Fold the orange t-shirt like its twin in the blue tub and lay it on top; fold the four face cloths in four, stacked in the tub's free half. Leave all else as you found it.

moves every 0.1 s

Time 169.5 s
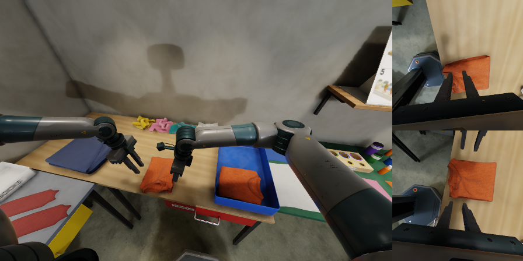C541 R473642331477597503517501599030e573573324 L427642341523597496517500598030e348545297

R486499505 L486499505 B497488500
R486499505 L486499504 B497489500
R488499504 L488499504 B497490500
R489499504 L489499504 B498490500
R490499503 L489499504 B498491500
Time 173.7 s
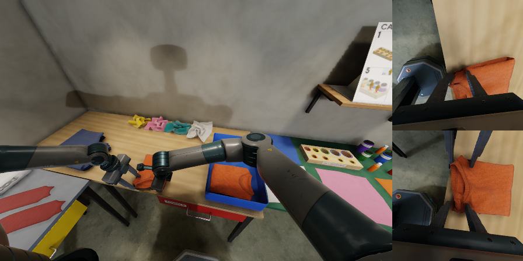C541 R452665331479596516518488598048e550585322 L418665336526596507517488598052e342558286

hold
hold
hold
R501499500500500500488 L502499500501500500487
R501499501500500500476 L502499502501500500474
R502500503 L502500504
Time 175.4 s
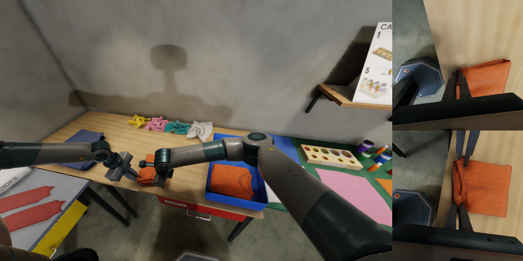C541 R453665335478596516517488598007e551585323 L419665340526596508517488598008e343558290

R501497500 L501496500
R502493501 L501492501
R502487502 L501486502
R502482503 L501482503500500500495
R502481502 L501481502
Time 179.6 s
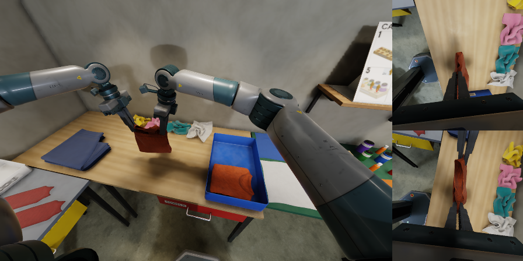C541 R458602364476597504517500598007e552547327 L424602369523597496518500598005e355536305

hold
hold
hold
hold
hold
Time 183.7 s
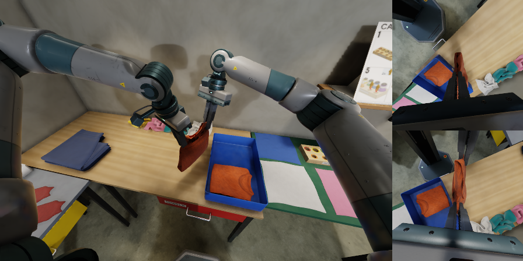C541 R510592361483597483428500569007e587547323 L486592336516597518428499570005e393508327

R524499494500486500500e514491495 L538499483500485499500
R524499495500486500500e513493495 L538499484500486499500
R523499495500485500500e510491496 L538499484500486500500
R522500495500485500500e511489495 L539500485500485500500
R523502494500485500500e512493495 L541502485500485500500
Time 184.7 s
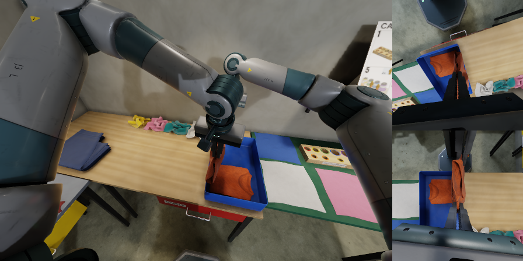C541 R527595357491597477406499534007e597542318 L518595324508597522406500534005e438498333

R511505496500485499500e502493498 L523506492501485500500
R506502497e500496499 L513503495501489500500
R502501498500494500500e498500501
hold
hold
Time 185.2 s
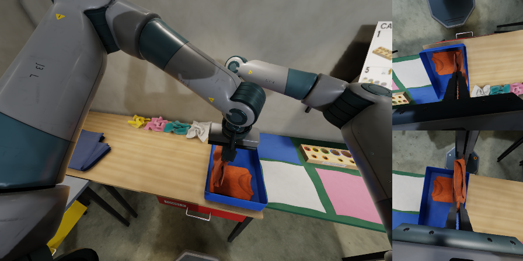C541 R530597357495597476402500521007e598541318 L524597323505597524402499521005e448497332

hold
hold
hold
hold
R498498498 L498499499
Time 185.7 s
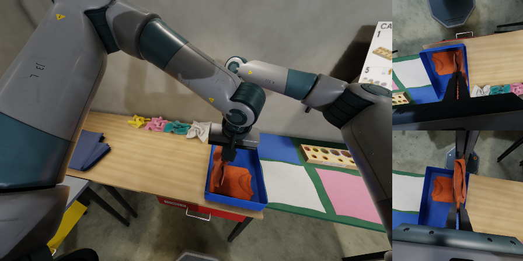C541 R530597357495597476402500521007e598541318 L524597323505597524402499521005e448497332

hold
hold
hold
hold
hold
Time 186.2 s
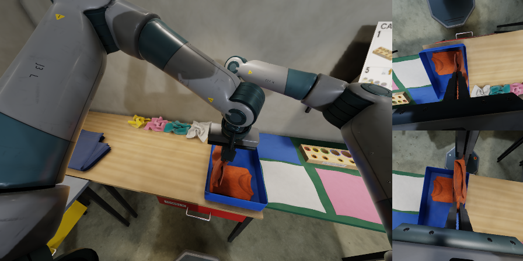C541 R530597356495597476402500521007e598541318 L524597323505597524402499521005e448497332

R500505499 L499505498
R499512499 L499513498
R499523499 L499524498
R499531499 L500531499e509518509
R500535499 L500534499e510520510
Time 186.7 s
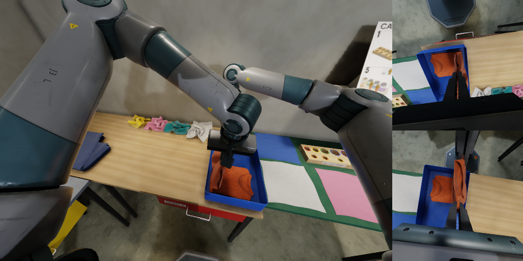C541 R530605357495597476402500521007e598544318 L524605323504597524402499521005e450500334

R500534499 L500534499e511521509
R503529498501500502500 L502529498500500501500e515518507
R506524497501500504500 L506524497501500503500e522517505
R513519496501500505500 L513518496501500505500e531513501
R520516495501500506500 L519516495501500506500e537512498
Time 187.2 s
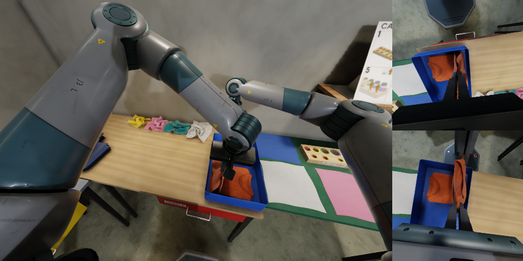C541 R532615356491597477402496521007e602551317 L526615322501597524402496521005e457507335

R525514494502500506500 L525514494501500506500
R528513493502500506500 L528514493502500506500
R528513494502500506500 L528513493502500506500
R526513494501500506500 L527514493502500506500
R524515495501500506500 L523515495501500505500
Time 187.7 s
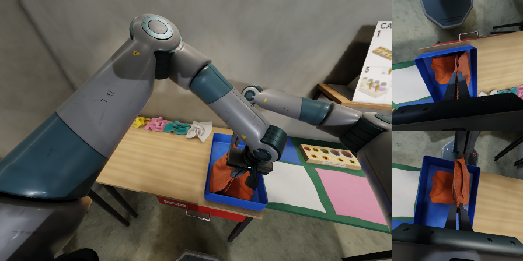C541 R543621354483596479403487521007e614557310 L537621320492596526403487521005e474511333

R521515495501500505500 L521516496501500504500
R519516495501500505500 L518516496501500504500
R518516495501500504500 L518516495501500504500
R517516495501500504500 L517516495502500504500
R517517495501500504500 L517517495502500504500e526525495
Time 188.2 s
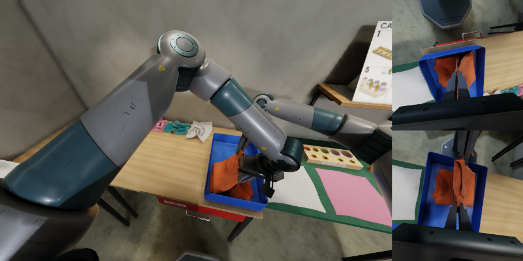C541 R551628352477595481404481521007e623562303 L544628318487595527404481521005e487518329

R516518496501500504500 L516518496502500504500e521534500
R515518496501500504500 L515518496501500504500e517541503
R514519497501500504500 L514519496501500504500e516545503
R513520497501500504500 L513520497501500504500e515547502
R512522497501500504500 L512522497501500504500e512548502
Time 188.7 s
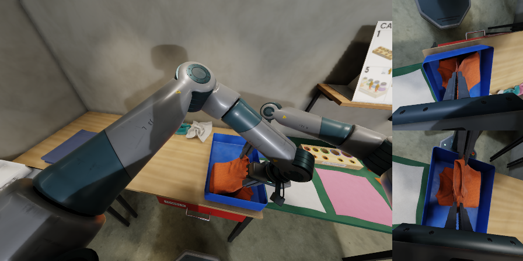C541 R557636351471594482405475521007e628568297 L551636317481594528405474520005e494532329

R512525497501500504500 L511525496501500504500e512549500
R511528496501500504500 L511529496501500503500e512551498
R511531496501500504500 L510531497502500503500e513552496
R510531496501500504500 L510532497502500503500e512550493
R508529497501500504500 L508529497502500504500e514542490
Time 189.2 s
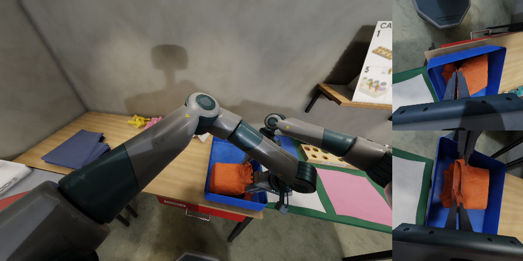C541 R562648350466592483407469520007e632575292 L555648316476592530407469520004e499552329

R506524498501500503500 L506524497501500504500e512532490
R504518498501500503500 L503517497501500503500e511523491
L501510499501500502500e505515495
R500504499 L500504499
hold
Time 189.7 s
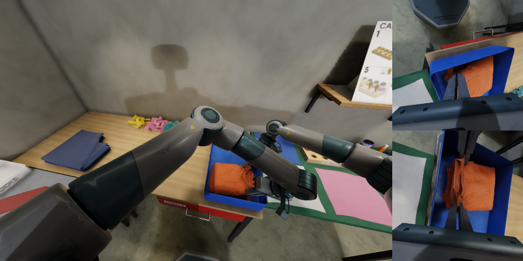C541 R563654350462591483408466520007e633579290 L557654316472591531408466519004e502561326

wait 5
R498499500
hold
hold
hold
R498502499500500501500 L498502499500500501500e500508499
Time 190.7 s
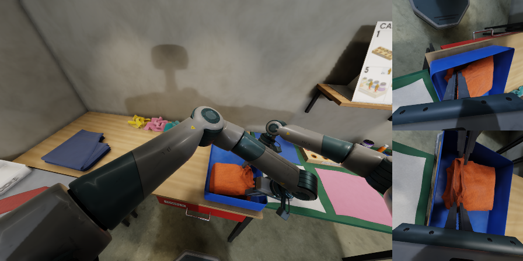C541 R563654350463591483408466520007e632579290 L557654316472591531408466520004e502562326

R497505499501500502500 L497505500500500502500e501513498
R496508499501500503500 L496508500501500503500e499518498
R496508500501500503500 L496509500501500503500e500519497
R497505500 L496507499e499516498
hold
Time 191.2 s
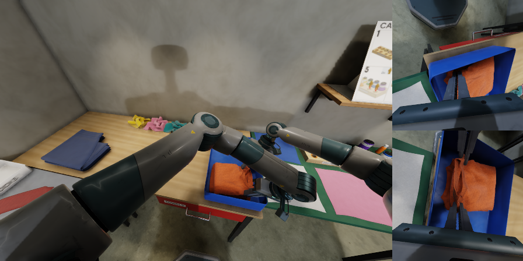C541 R562657350460590484409463519007e632581289 L556657316470590531409463519004e502567325

R498501499
hold
hold
hold
R499499499500500500505 L500499499500500500510
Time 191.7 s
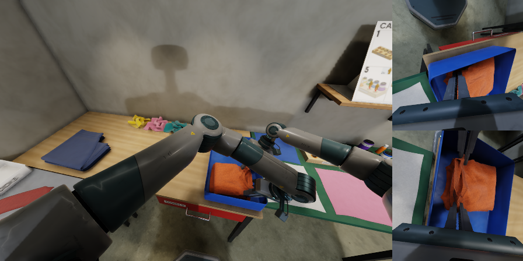C541 R562657350459590484409463519007e632581289 L556657316469590531409462519004e502568325

R500499499500500500517 L500498499500500500519
R501498499 L501497499e500505499
R503496499 L503496499e499507499
R506492498 L506492498e501512497
R508487498 L508488498e501515496
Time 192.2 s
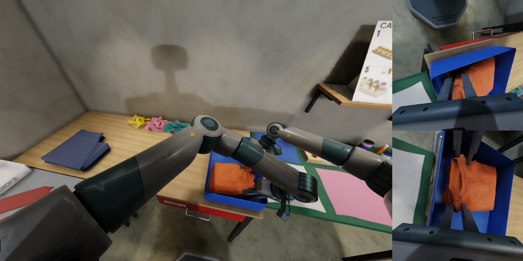C541 R563656350459590484409462519024e633581289 L557656316469590531409462519023e502569325

R509481497 L509482498e500516496
R509476498500500499503 L508476498500500499503e499512498
R506468498499500496500 L506469499500500496500e495493505
R502461499498500493500 L502462499499500492500e489477513
R498452499498500490500 L499454499498500490500e482466519
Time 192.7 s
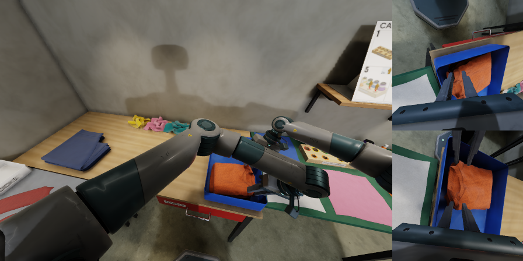C541 R566647350462591484408465520027e635575288 L560647315472591531408465520026e501570325

R495447500498500488500e491464519 L496449500498500488500e478459521
R494449500497500487500 L494449499497500488500e474457521
R494454500497500487500 L492453500497501488500e472461520
R493464502499504489500 L486461500495504491500
R493473505501509491503 L479469502494507495503
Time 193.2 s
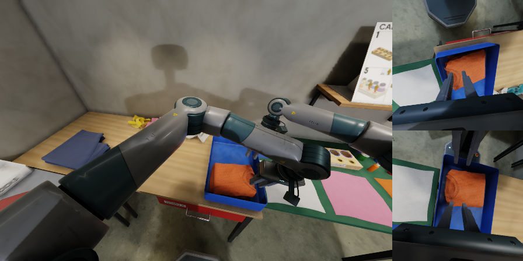C541 R565629350477595481404481522027e632562295 L558629315488595527404482522026e491555334

R493479510502513492500 L467473504493510498500
R492482515503515493500 L457476506492511499505
R492484520503515493500 L445478508492511499500
R491485523504515493504 L437479510492511499503
R491486525504515493500 L431481511492512499500
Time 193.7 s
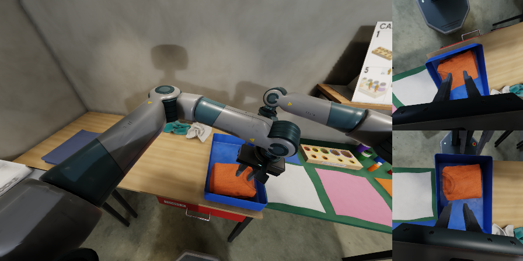C541 R562622356484598488409490539034e628556299 L542619318494598519408487537034e470551343

R493486525504515493500 L429482512492512499500
R494488525504515493500 L430484511492512499500
R495490524504515493504 L432485511492512500504
R495491522504516493500 L438488509492512500500
R496493519504516493500 L446490508492512500500
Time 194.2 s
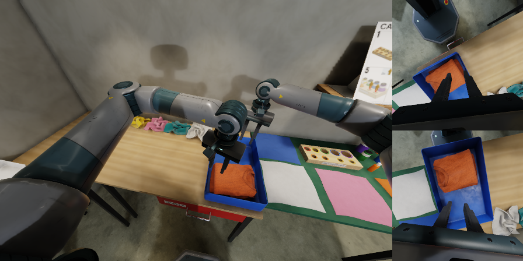C541 R561617366492600495418496557038e622552305 L515613323499600509416494553038e438550348

R497494515504515493500 L458493505492512499500
R499496511504514493500 L470495502493511499500
R500497506503510495500 L483497501495508500500
R500499502501506497503 L492498499
R500499500
